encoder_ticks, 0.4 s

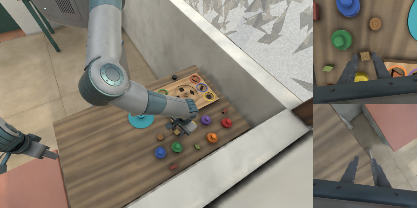R joints 76 0 -100 62 -99 75 -112, 656 73 99, 0 0 -100, -5 -100 0, 38. L joints 84 14 130 97 104 53 27, 382 618 30, 0 0 -100, -57 -82 0, 43. Torso joints 892. Base. Camera 681 547 804, -49 -9 -87, -23 97 3
2910,2048,910,2758,926,2896,770,38,3000,2209,3527,3156,3226,2654,2355,43,892,0,0,2048

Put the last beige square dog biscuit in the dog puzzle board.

2910,2048,910,2758,926,2896,770,38,2982,2204,3525,3145,3238,2662,2358,43,892,0,0,2048
